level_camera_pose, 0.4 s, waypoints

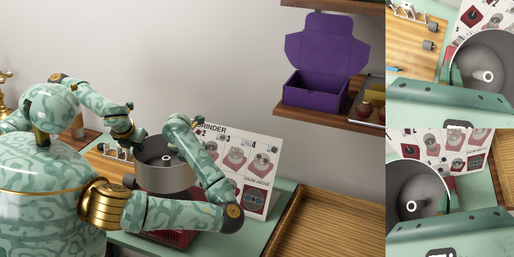R -5 849 1311, 24 84 49, 90 0 -43, 4. L -198 850 1398, 23 84 49, 91 -1 -41, 4. Base. Camera 1133, -1 49 87, 100 2 0
R499712578524584549590500457004 L451713599523584549591499459004 B500500500

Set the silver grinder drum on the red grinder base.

R498714577523584550591501458000 L450714599524584549591499458000
